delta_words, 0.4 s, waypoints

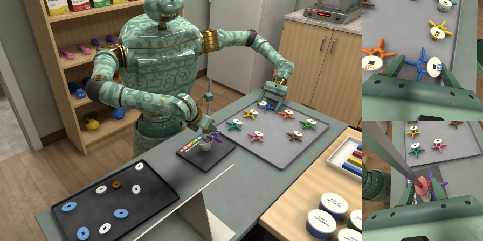R 99 619 827, 48 73 48, 71 -1 -70, 42. L 428 733 1143, -45 73 -51, -75 0 66, 86. Base. Camera 1503, -1 58 81, 100 1 0

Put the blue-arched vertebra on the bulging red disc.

R down 16 tipaway 0 close 10 L right 1 down 1 near 1 tipaway 0 close 10 B500500500
